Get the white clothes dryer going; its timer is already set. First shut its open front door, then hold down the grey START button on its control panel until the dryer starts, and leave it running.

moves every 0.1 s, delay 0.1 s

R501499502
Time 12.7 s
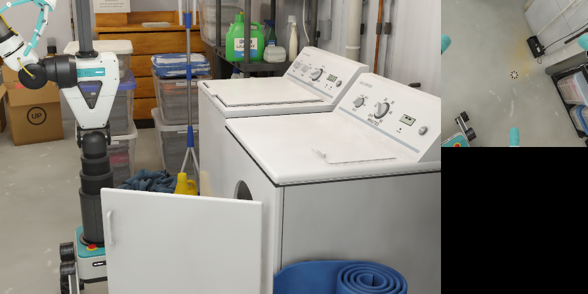C519 R336556673455573450421493561175t500404700i583548700m417548700e281510720

Rt500512505i495498503m505497503
Rt500556515i474488510m524486510
Rt500602510i443472515m554468515
Rt500631485i432467511m564462511
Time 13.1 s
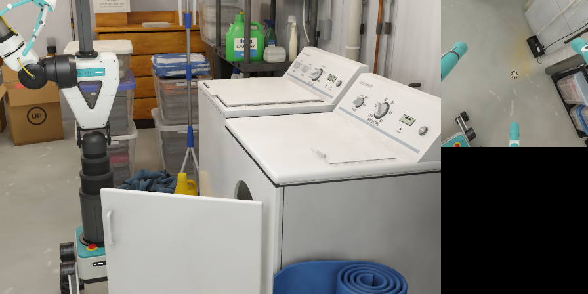C519 R336556673455574450421493561133t500440712i568541706m431540706e281510720

Rt500614462i440470503m557466503
Rt500565467i466483498m532481498
Rt500524484i489495499m509495499
Rt500503497i498499499m501499499
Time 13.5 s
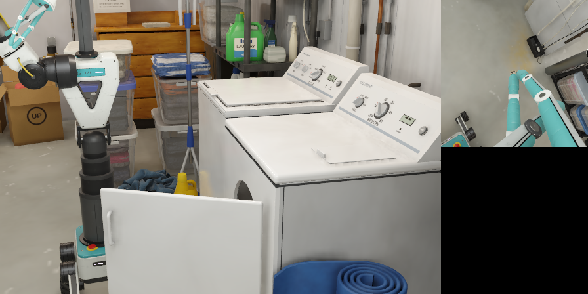C519 R336556673455574450421493561045t500572679i502508714m494502713e281510720

Rt500479513i500498489m504499490
Rt500453520i503496465m499502464
Rt500441519i509499441m498504442
Rt500447511i511500449m488511447
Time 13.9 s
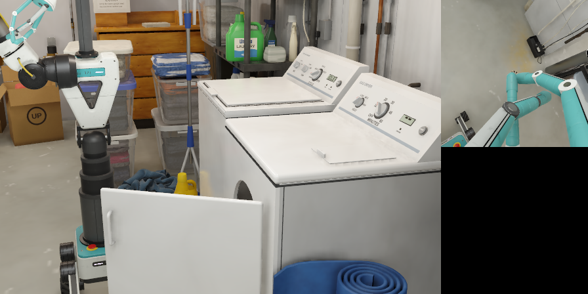C519 R336556673455574450421493561028t500551691i500507701m499497700e281510720

Rt500472503i509502470
Ri504504490
Rt500497499i503502494m498502497
hold
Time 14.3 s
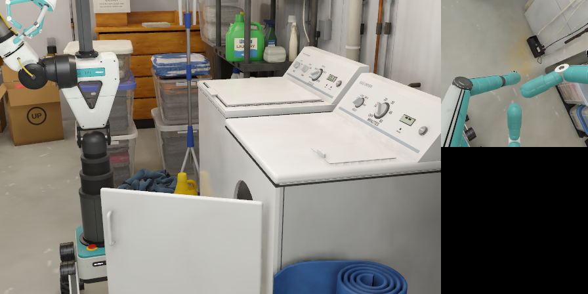C519 R336556673455574450421493561009t500503700i513508650m487507647e281510720

B499501504
Rt500499500 B495503513
B490506526
B486509539
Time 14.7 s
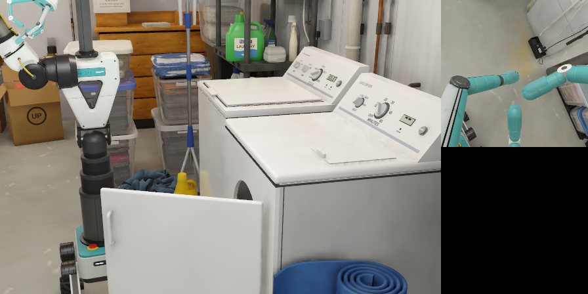C519 R338556674456574449419493559008t500500700i514508646m487508646e282510719

B482512550
B478514559
B474515567
B472515572
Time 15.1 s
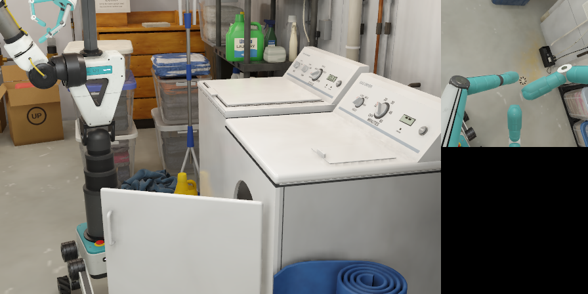C519 R357556680465574442411493545008t500500700i514508646m487508646e293510717

B472516575
B472516576
B472516574
B474515569
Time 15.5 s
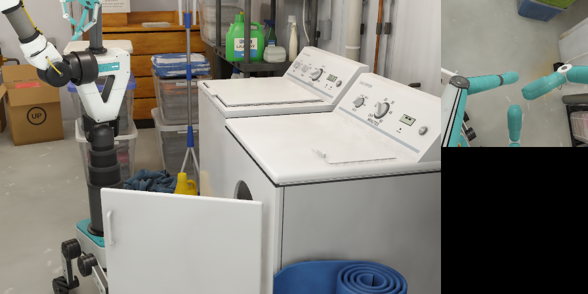C519 R379556694479574436403493524008t500500700i514508646m487508646e308510715

B477514562
B480512553
B484509542
B489507531
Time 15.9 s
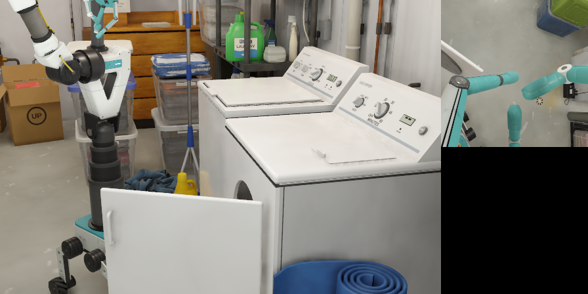C519 R395556709490573433400493506008t500500700i514508646m487508646e321510716

B494504518
hold
hold
hold
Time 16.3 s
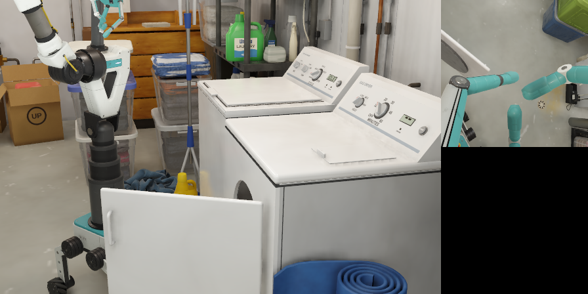C519 R398556712493574433400493502008t500500700i514508646m487508646e326511717

hold
hold
R502509495501496500500
R503521485502493500500
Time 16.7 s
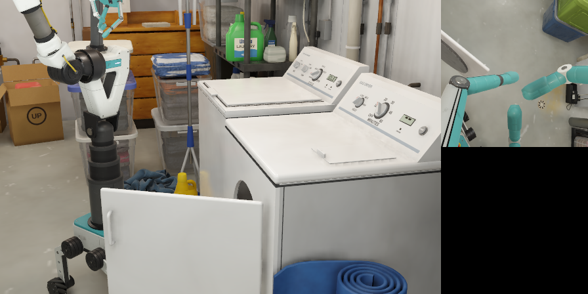C519 R398556712494574433400493502008t500500700i514508646m487508646e326510717

R503535472503488500500
R505544464503485499500
R505550460504483499500
R506553459504482499500e470547456
